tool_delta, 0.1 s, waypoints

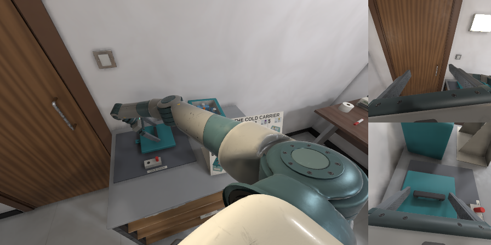R -175 677 611, 59 79 17, 28 -1 -96, 128. L -606 17 -90, -29 27 92, 91 -20 35, 128. Base. Head -40 44. Camera 1571, 0 70 72, 100 0 0

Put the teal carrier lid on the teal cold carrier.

R495499507500500500501 L500500500500500500500 B500500500 E501500
